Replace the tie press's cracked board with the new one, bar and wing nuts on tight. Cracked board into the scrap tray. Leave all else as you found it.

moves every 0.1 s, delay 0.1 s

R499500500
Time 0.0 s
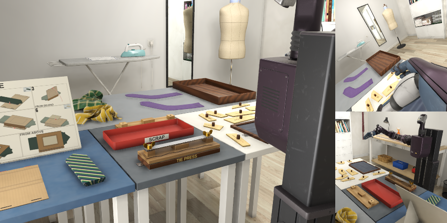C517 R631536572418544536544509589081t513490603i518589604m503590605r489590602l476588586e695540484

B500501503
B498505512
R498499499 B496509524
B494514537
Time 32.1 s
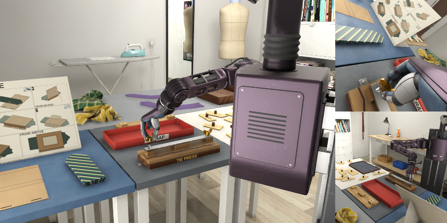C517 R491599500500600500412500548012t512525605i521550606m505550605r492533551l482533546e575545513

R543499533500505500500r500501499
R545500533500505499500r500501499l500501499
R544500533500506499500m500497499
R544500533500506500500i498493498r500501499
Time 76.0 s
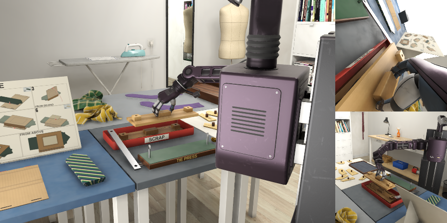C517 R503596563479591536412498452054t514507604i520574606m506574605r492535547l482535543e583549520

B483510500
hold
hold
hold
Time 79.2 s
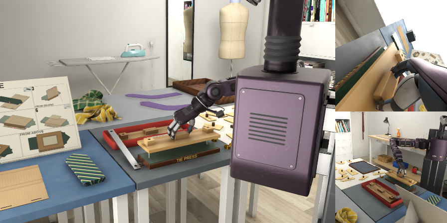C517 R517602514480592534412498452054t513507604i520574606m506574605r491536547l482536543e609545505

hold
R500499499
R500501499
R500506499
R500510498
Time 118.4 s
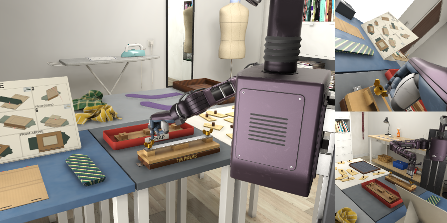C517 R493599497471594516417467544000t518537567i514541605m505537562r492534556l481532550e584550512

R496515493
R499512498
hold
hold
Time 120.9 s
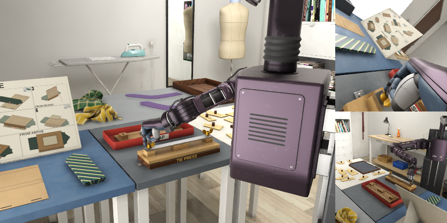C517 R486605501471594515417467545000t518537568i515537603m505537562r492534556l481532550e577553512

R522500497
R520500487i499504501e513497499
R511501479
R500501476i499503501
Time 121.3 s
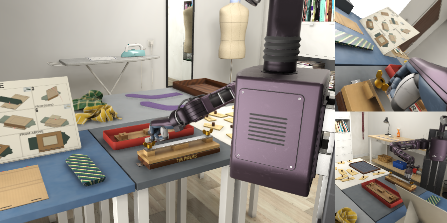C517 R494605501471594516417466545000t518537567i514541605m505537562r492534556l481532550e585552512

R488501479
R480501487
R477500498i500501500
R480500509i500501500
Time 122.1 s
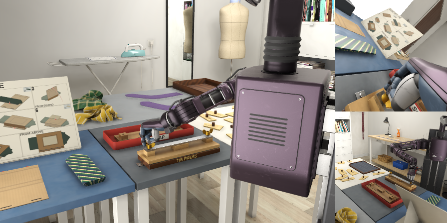C517 R486605500471594516417467545000t518537567i515540604m505537562r492534556l481532550e577553512

R522500500i500499500
R520500490
R512500481e504499500
R503500477i500495498e493501501
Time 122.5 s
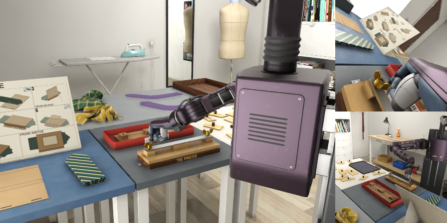C517 R493605502471594516417467545000t518537567i514546606m505537562r492534556l481532550e585553512

R491500478i501493498e481503501
R481501481i501494498
R477500494
R479500506i500498499
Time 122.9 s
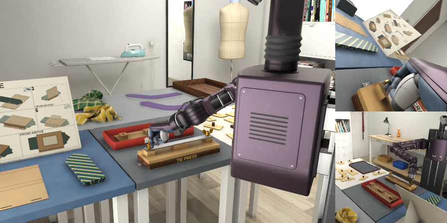C517 R491605494471594516417467545000t518537567i515539604m505537562r492534556l481532550e579554512

R486500517
R495500522
R507500521i499503501
R516500515i499504502
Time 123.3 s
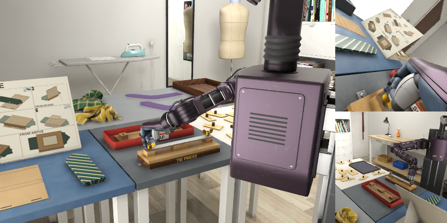C517 R485605499471594516417467545000t518537567i515535602m505537562r492534556l481532550e576553512

R522501505
R523500494i500501500
R516500483i500499500
R507500477
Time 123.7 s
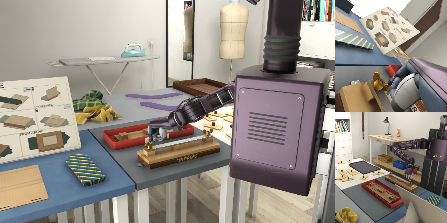C517 R493606502470594516417466545000t518537567i514542605m505537562r492534556l481532550e584552512

R495500478e485503501
R487499483i500498499e479502501
R483498492e481500501
R483497498
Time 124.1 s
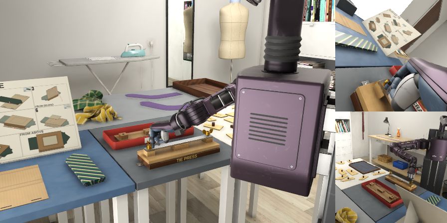C517 R493606496471594516417467545000t518537567i514541605m505537562r492534556l481532550e580554512

R486498503i500501500
R489499505
R491499505i499503501
R492500504t500501500i499505502
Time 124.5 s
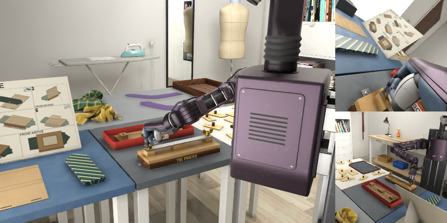C517 R487605496471594516417467545000t518536568i515534602m505537562r492534556l481532550e576553512

R494500503
Ri498509504
Ri498511504
Ri498512505
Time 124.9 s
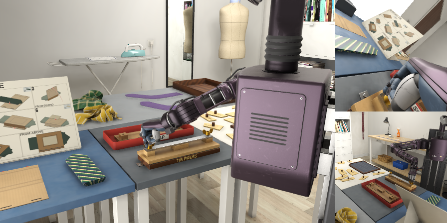C517 R486605497471594516417467545000t518536568i516531601m505537562r492534556l481532550e575553512

Ri497513505
R495500502i497514505
Ri497516505
R495501502i497517506
R495501502i497518506
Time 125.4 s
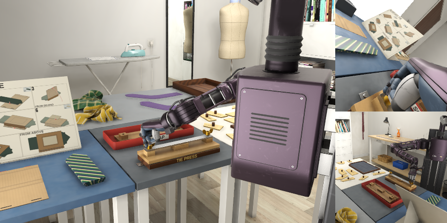C517 R486605497471594516417467545000t518536568i516531601m505537562r492534556l481532550e575554512

Ri496519506
Ri496521506
Ri496522507
Ri496523507
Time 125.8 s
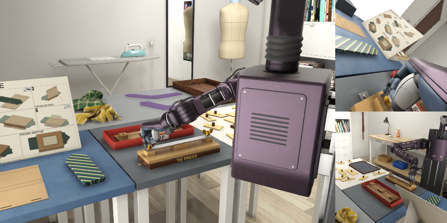C517 R485605497471594516417467545000t518536568i516532601m505537562r492534556l481532550e574554512

R497500502i496524506
R502499498i495527507
R507498495i495527506
R507494494i496526505
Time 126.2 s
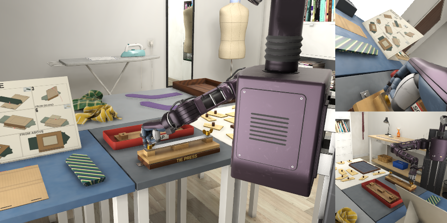C517 R487605495471594515417467545000t518537568i515538604m505537562r492534556l481532550e575554512

R506489496
R509481502501501500500i497519501
R515477509500503500500
R529483517500505500500i500499500
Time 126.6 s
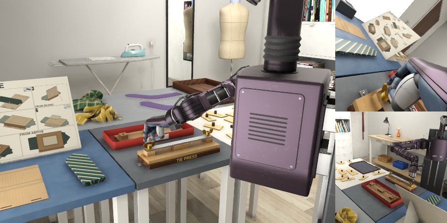C517 R489601494471594516417467545000t518537568i512555608m505537562r492534556l481532550e578552512

R540492522500507500500i502488498
R547497525500508500500i502486498
R547499526500509500500i502490498
R546499526500509500500i501494499
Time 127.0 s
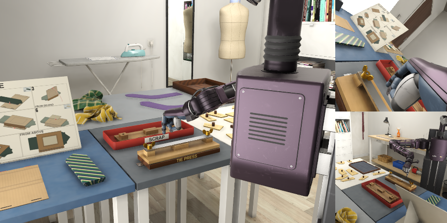C517 R507596504472594519423467554000t518537568i513547606m505537562r492534556l481532550e596548510

R546498526500508500500i501495499
R546498526500508499500i500496499e548490474
R546498526500508499500e545492472
R546499526501509500500e542493470
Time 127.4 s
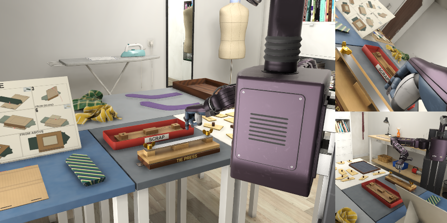C517 R527596515475594522430467563000t518537568i514541605m505537562r492534556l481532550e617544501

R545499526501509500500e538492469
R545499527500508500500
R543499525500508500500
R527499516
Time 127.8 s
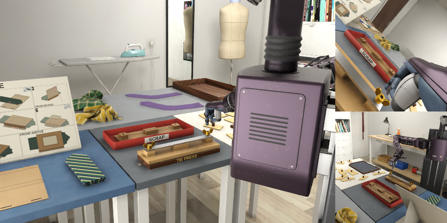C517 R544595525477594525437466570000t518537568i514540605m505537562r492534556l481532550e632541488

R510499506500502499500
hold
R498500499
hold
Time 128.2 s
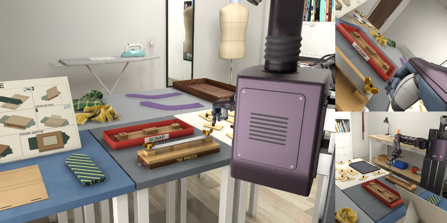C517 R551595529479594525440467573000t518537568i514540605m505537562r492534556l481532550e636539483

R495503496
R488509490500501500500
R484513487
R483515487500501500500
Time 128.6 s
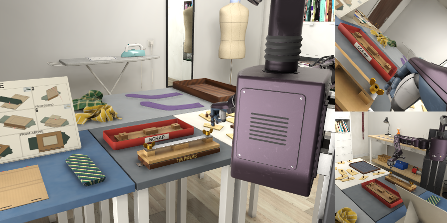C517 R549597527479594526440467573000t518537568i514540605m505537562r492534556l481532550e635540485

R487515490
R493515495
R498512499
hold
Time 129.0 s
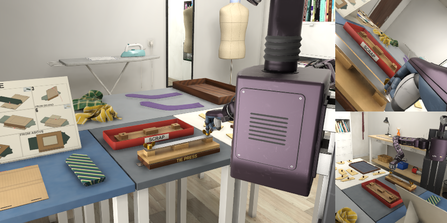C517 R544604524479594526441467573000t518537568i514540605m505537562r492534556l481532550e630544490

hold
hold
R493500503
R488500507
R487500513
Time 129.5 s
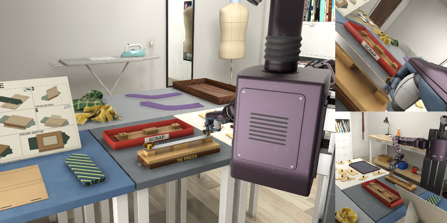C517 R544605524479594526441467573000t518537568i514540605m505537562r492534556l481532550e629544491

R493500518
R503500520
R513500517
R520500507i499505502
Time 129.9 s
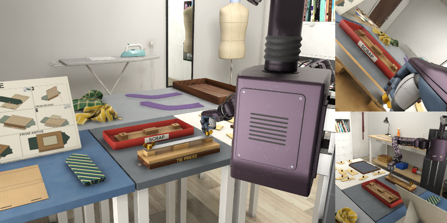C517 R541605531479594525441467573000t518537568i515537603m505537562r492534556l481532550e626544494

R523500497i499504501
R518500486i500502501e517500484
R509500479e512502489
R497500477e502503497
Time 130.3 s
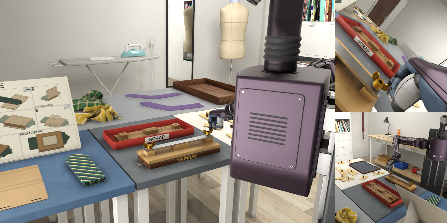C517 R549605530479594526441467573000t518537568i514543605m505537562r492534556l481532550e632543488

R487501481i500499500e493503506
R478501488i500498499e487505514
R473501498i500498499
R479500512i501496499
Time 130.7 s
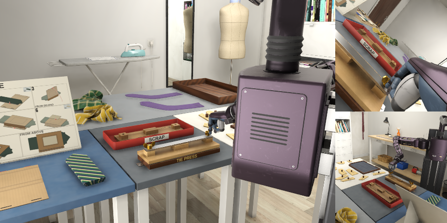C517 R546605524479594526441466574000t518537568i514543606m505537562r492534556l481532550e631545489

R489500520i500501500
R501500521i500501500
R511500518
R518500510i499505502
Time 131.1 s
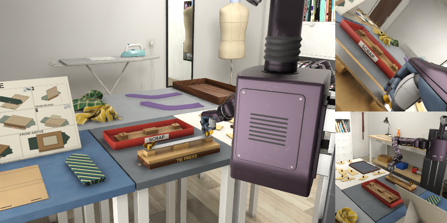C517 R541605530479594525441467573000t518537568i515536603m505537562r492534556l481532550e626545493

R523500501
R520500489i499503501
R513500481
R501500477
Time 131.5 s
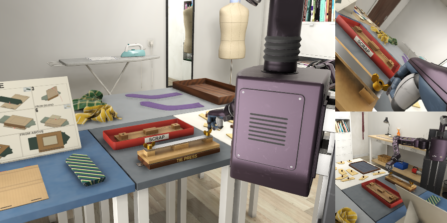C517 R548605531479594526441467573000t518537568i514543606m505537562r492534556l481532550e632544488

R490500479
R481501486
R476501496i500496499
R477500508i500497499
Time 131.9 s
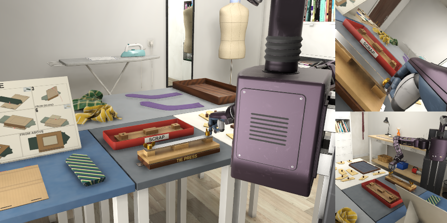C517 R547605524479594526441467574000t518537568i514542605m505537562r492534556l481532550e631544489

R484500517
R496500521
R507500520
R516500513
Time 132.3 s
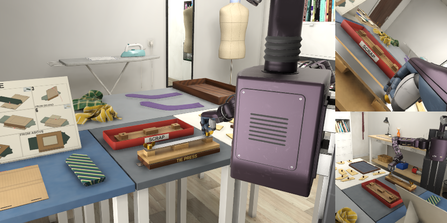C517 R541605529479594526441467573000t518537568i515536603m505537562r492534556l481532550e626545494

R522500504i499504501e517500483
R521500493i499504501
R516500483
R504500478i500497499
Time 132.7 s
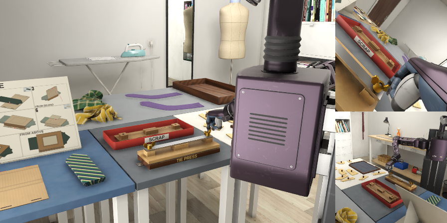C517 R548605532479594526441467573000t518537568i514543605m505537562r492534556l481532550e631545488

R494500478i500496499
R483500484i501495499
R475500491i501495499
R476500504
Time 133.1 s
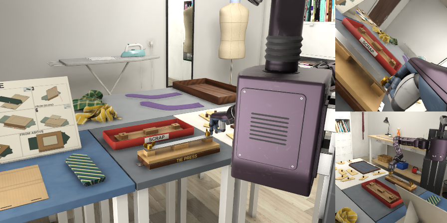C517 R548605524479594526441467574000t518537568i514543605m505537562r492534556l481532550e632545488

R482500514
R493500520
R504500521
R514500516
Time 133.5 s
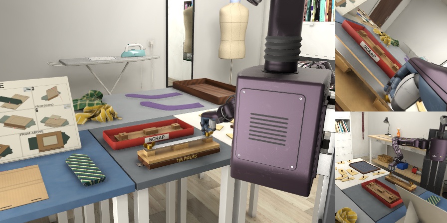C517 R540606528479594526441467573000t518537568i515536603m505537562r492534556l481532550e626546494

R521500508i499504502
R522500497i499504501
R518500486i499502501
R508501479
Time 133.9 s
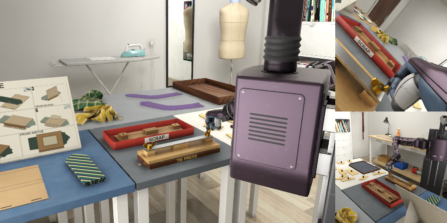C517 R547606532479594526441467573000t518537568i514541605m505537562r492534556l481532550e631545489

R498501477e503504496
R488500482i500496499e496506504
R480499488i501495499
R478498498i500496499
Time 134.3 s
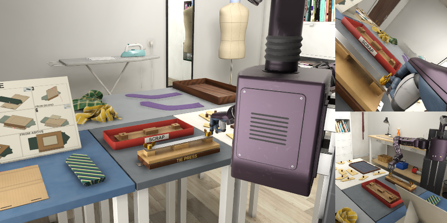C517 R549606525479594526441467574000t518537568i514544606m505537562r492534556l481532550e633546487

R482498505
R488498508i500501500
R492499508
R493499508
